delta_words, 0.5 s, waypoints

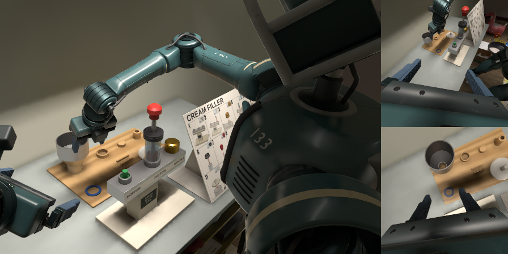R -238 563 787, -28 90 34, 76 -1 65, 68. L -206 386 401, 8 56 82, 94 24 -25, 110. Base. Camera 761, 5 52 85, 100 -10 0

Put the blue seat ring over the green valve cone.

R left 11 down 145 away 13 tipnear 2 cw 6 tipright 1 B500500500
